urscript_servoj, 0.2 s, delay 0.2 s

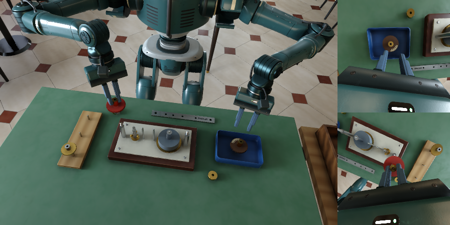R joints 90 45 -79 113 -95 85 32, 461 -131 1042, 24 18 -95, 59 -81 0, 16. L joints 64 71 -65 119 -106 79 31, 443 296 969, 30 -9 -95, -27 -96 0, 32. Torso joints 413. Base. Camera 924 87 1586, -62 -6 -78, -13 99 3
servoj([1.5623, 0.7878, -1.3846, 1.9736, -1.6665, 1.4806, 0.5550]) # right
rq_move(217) # right
servoj([1.1247, 1.2429, -1.1336, 2.0843, -1.8465, 1.3720, 0.5380]) # left
rq_move(181) # left
set_torso([0.413])
set_base([0.000, 0.000, 0.0000])

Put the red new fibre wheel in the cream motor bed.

servoj([1.5562, 0.4707, -1.4053, 1.7271, -1.6813, 1.4237, 0.3690]) # right
rq_move(254) # right
servoj([1.1217, 1.2436, -1.1353, 2.0843, -1.8490, 1.3676, 0.5377]) # left
set_torso([0.414])
